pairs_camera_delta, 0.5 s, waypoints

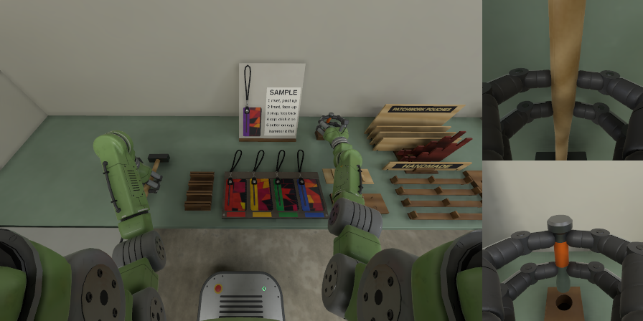R 400 -191 878, 1 -77 64, 100 0 -1, 8, tips 18 -13 130, 18 10 130, -18 11 130, -18 -12 131. L -360 108 747, 0 59 81, -100 -1 1, 17, tips 19 17 128, 18 -15 128, -18 -15 130, -18 17 130. Base. Head 0 54. Camera 1536, 0 -58 -81

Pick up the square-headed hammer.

R: position x=-15 y=+13 z=-9 rotation rx=-0.1 ry=-2.1 rz=-2.2 grip=-8 thumb thumb_x=+0 thumb_y=+8 thumb_z=-5 index index_x=+0 index_y=-13 index_z=-8 middle middle_x=+0 middle_y=-16 middle_z=-9 ring ring_x=+0 ring_y=+17 ring_z=-10 | L: position x=+3 y=-7 z=-8 rotation rx=+6.9 ry=-1.5 rz=-1.3 grip=-15 thumb thumb_x=+0 thumb_y=-18 thumb_z=-10 index index_x=+0 index_y=+29 index_z=-19 middle middle_x=+0 middle_y=+30 middle_z=-24 ring ring_x=+0 ring_y=-30 ring_z=-25
